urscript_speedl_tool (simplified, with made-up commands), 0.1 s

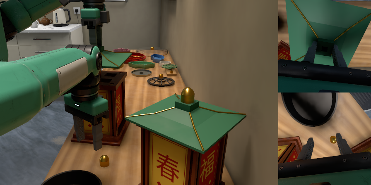R -129 342 551, 0 100 1, -78 -1 63, 56. L -140 154 819, 0 100 0, 17 0 99, 38. Base. Camera 472, 0 36 93, 100 0 0

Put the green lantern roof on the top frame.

right: speedl(in_tool([0.000, 0.000, 0.000, 0.00, 0.00, 0.00]), a=5)
right: rq_move(126)
left: speedl(in_tool([0.002, 0.009, 0.023, 0.00, 0.00, 0.00]), a=5)
left: rq_move(191)
set_base([0.000, 0.000, 0.00])
